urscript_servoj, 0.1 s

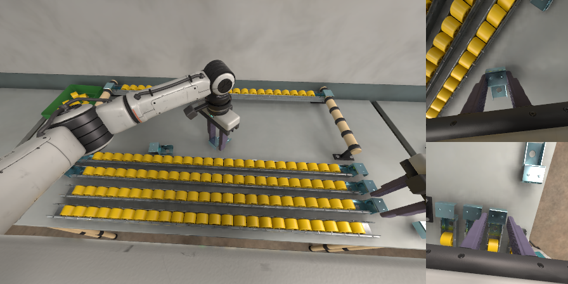R joints 47 99 -68 119 85 -68 -67, 297 -463 46, 0 0 -100, -100 0 0, 45. L joints 67 8 -74 76 65 -95 18, 490 6 39, 1 -1 -100, 71 70 0, 40. Torso joints 386. Base. Head 3 54. Camera 143 3 525, 58 3 -81, 5 -100 0
servoj([0.8133, 1.7350, -1.1948, 2.0846, 1.4822, -1.1872, -1.1767]) # right
rq_move(166) # right
servoj([1.1739, 0.1452, -1.2928, 1.3297, 1.1330, -1.6647, 0.3120]) # left
rq_move(176) # left
set_torso([0.386])
set_base([0.000, 0.000, 0.0000])
set_head([0.0497, 0.9488])

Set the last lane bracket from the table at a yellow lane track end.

servoj([0.8551, 1.8328, -1.2211, 2.0624, 1.5611, -1.1834, -1.3151]) # right
servoj([1.1874, 0.2750, -1.2666, 1.5010, 1.1824, -1.7194, 0.2999]) # left
rq_move(253) # left
set_torso([0.384])
set_head([0.0515, 0.9486])
